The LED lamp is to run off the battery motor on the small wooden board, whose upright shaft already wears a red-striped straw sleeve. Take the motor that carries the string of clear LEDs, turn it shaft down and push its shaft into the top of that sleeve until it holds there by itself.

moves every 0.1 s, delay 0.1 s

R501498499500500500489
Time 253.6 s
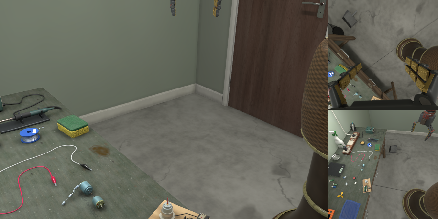C526 R525553541500600500600500505132e613435512

R499500495
R496502489500499501479
R490506477500497501500
R484510464499495502468
R479514454499493503500
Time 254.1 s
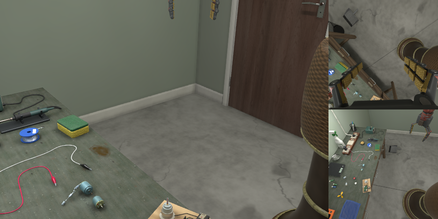C526 R521555533499600499600501509120e611436509

R477515451499492504469
R476514450499492504500
R476514450498492504476
R477515450498492504500
R477515451498492504484
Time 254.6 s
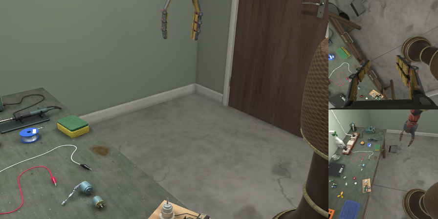C526 R509564509494600497597507522078e603441500

R477515451498492504500
R476516450498492504482
R476516450498493504500
R476515450498493504484
R476514451498492504500
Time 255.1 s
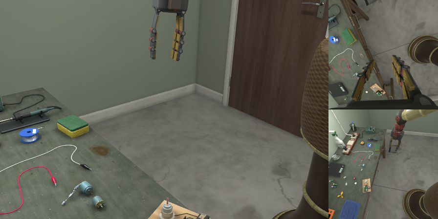C526 R497572484489599494593512534054e594448491

R476515451498492504484
R476516451498492504500
R476515451498492504500
R476514452498492505500
R476514452498492505500
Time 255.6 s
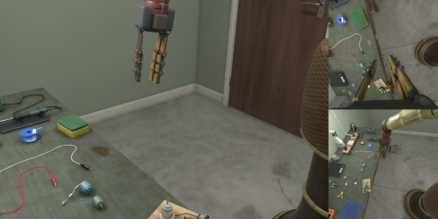C526 R484581459485598490587518547038e585459480

R477515452498492504500
R476516452498492504500
R476517453498492504500
R476519454498492504500
R476522456498493504500
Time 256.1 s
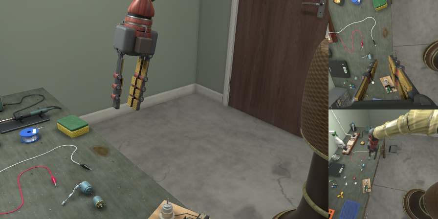C526 R472590435481597485578524557038e576474468

R476526458498493504500
R478532461498495504500
R479536465
R482538472499499502500
R485537480
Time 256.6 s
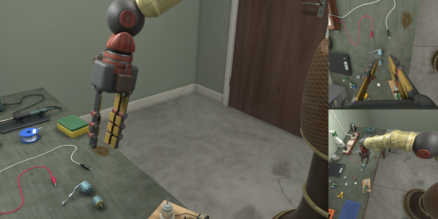C526 R461607415479596483573527563038e568499458

R490531488
R494521494
R497509499
hold
hold
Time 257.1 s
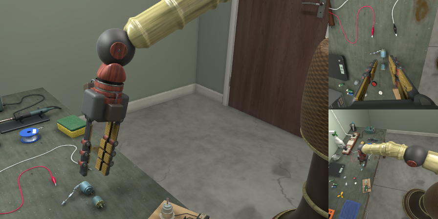C526 R458617411478596482573528563038e566512456

hold
hold
hold
R502498501
R502497502
R503495502
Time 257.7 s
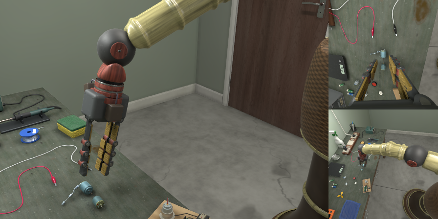C526 R458617411478596482573528563038e566511456

hold
hold
hold
hold
R501498502500500500497
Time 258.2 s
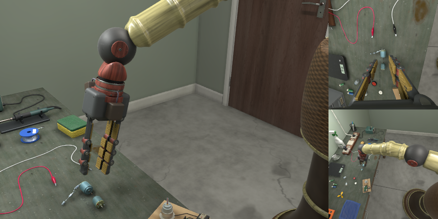C526 R458617412478596482573528563038e566511456

R501502502
R499506501500501500495
R498513501
R496516500499502500500
R496518500
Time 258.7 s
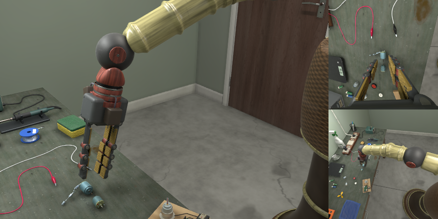C526 R456622411479596482574528562033e565518456

R497517500
R498514499
R499511499
R500506499
R501503500
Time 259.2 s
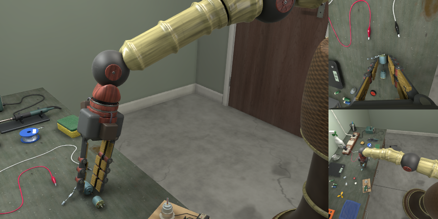C526 R454629410479596482574528561033e564530456

R502500501
hold
hold
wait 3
R505497502
R506497502
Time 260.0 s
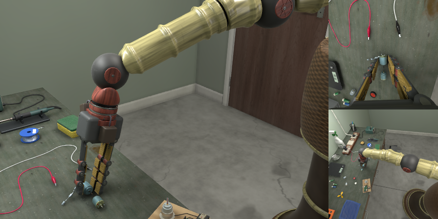C526 R454630410478596482574528561033e564530456

hold
hold
hold
R502498501500501500482
R502498501
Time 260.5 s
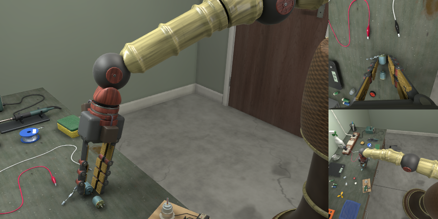C526 R454630410478596482574528561033e564529456

hold
hold
hold
hold
hold
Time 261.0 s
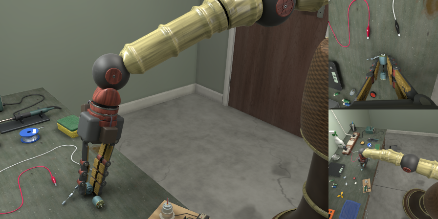C526 R454630410478596482575528560023e564530456

hold
R503497502500500501491
hold
hold
hold
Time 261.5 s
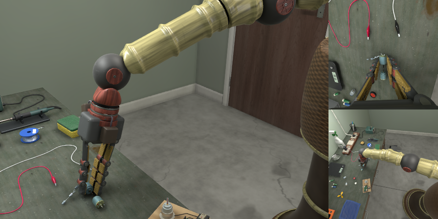C526 R454630410478596482575529560022e564529456

R503493501
R503487501
R503477501502499503500
R504470501504498506500
R507469500508496510500
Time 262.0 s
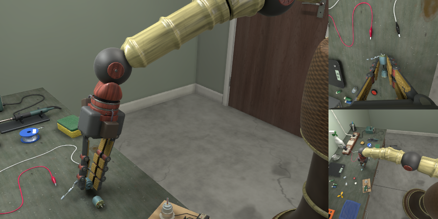C526 R454624410474595484573530562022e565519455

R510472499510496513500
R515478496512495514500
R518482494512495515500
R521488492512495515500
R523493492511496515500
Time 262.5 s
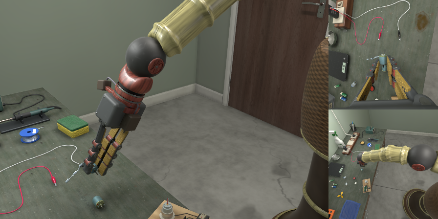C526 R461614408452588498559534573022e576497448

R523496491511496515500
R524498491511495515500
R524498491512495516500
R524498491512495516500
R523497491511495516500
